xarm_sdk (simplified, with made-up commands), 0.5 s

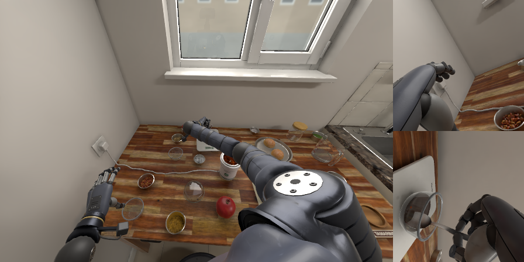R 600 -527 115, -37 -75 -55, 90 -44 0, 0, tips 17 35 106, 19 54 108, 6 44 66, -10 42 59, -22 41 54. L 497 45 174, 54 -37 -76, -73 24 -64, 96, tips 15 23 117, 21 -117 117, 4 -117 118, -13 -118 115, -27 -112 97. Base. Head -37 41. Camera 118 -49 682, 60 -45 -66, -60 -80 0
right.set_servo_cartesian([600.4, -526.7, 114.8, 179.5, 56.7, 63.5])
right.set_gripper_position(0)
right.move_thumb(17.5, 34.9, 106.1)
right.move_index(18.8, 53.6, 108.4)
right.move_middle(6.0, 43.9, 66.3)
right.move_ring(-10.0, 42.1, 58.9)
right.move_little(-21.7, 40.8, 53.6)
left.set_servo_cartesian([497.2, 45.1, 173.6, -140.0, -8.1, -115.1])
left.set_gripper_position(850)
left.move_thumb(15.3, 23.1, 117.1)
left.move_index(21.1, -116.8, 117.4)
left.move_middle(3.7, -117.1, 118.5)
left.move_ring(-12.8, -117.9, 114.9)
left.move_little(-27.3, -111.6, 97.0)
base.move(0.0, 0.0, 0.0)
head.move(-36.7, 41.1)

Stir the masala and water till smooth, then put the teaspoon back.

right.set_servo_cartesian([602.5, -577.6, 109.4, 180.4, 54.0, 64.3])
right.move_thumb(18.3, 39.9, 104.1)
right.move_index(19.2, 49.6, 106.3)
right.move_middle(6.0, 43.9, 65.4)
right.move_ring(-10.2, 42.9, 58.4)
right.move_little(-21.7, 40.8, 52.6)
left.set_servo_cartesian([496.7, 44.4, 173.2, -140.0, -8.0, -115.1])
left.move_thumb(14.7, 23.3, 117.1)
left.move_index(20.7, -117.5, 116.9)
left.move_middle(3.8, -117.2, 118.4)
left.move_little(-28.3, -114.0, 95.4)
